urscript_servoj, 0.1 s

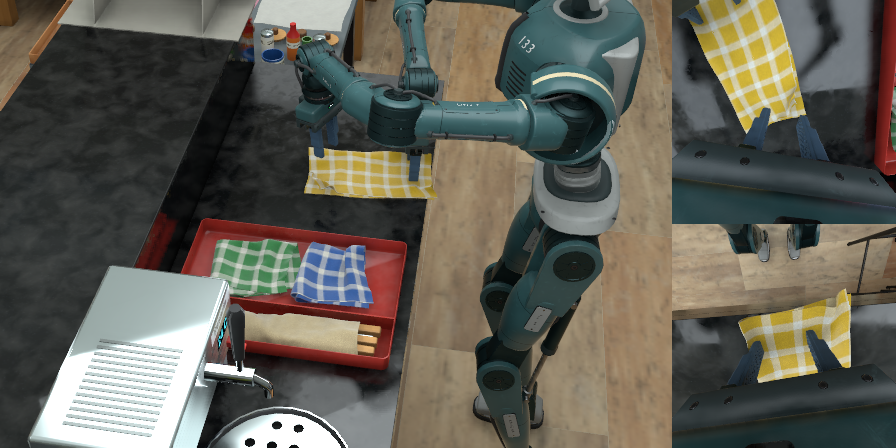R joints 86 11 -103 112 80 -78 94, 317 20 18, 1 0 -100, -14 99 0, 60. L joints 100 22 -105 82 105 -83 30, 495 89 103, -10 1 -99, 45 89 -4, 38. Torso joints 491. Base. Camera 247 1701 1359, 10 -73 -67, -99 -15 1
servoj([1.4977, 0.1999, -1.8020, 1.9530, 1.4044, -1.3699, 1.6421]) # right
rq_move(115) # right
servoj([1.7378, 0.3832, -1.8404, 1.4278, 1.8382, -1.4543, 0.5255]) # left
rq_move(167) # left
set_torso([0.491])
set_base([0.000, 0.000, 0.0000])

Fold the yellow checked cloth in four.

servoj([1.4989, 0.1997, -1.8096, 1.9515, 1.4025, -1.3634, 1.6422]) # right
servoj([1.7391, 0.3835, -1.8398, 1.4285, 1.8392, -1.4556, 0.5259]) # left
set_torso([0.490])
set_base([0.000, 0.000, -0.0001])
